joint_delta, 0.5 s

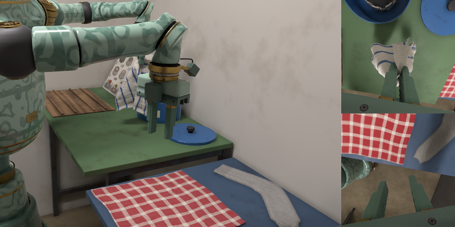R joints 90 26 -80 70 124 -119 20, 569 -174 257, 0 0 -100, 90 -44 0, 36. L joints 71 90 -59 112 134 -120 104, 355 470 288, 0 0 -100, 64 -77 0, 6. Torso joints 394. Base. Camera 692 -869 537, -14 94 -32, 98 17 7

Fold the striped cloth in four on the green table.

L500500500500500500500501 B500500500
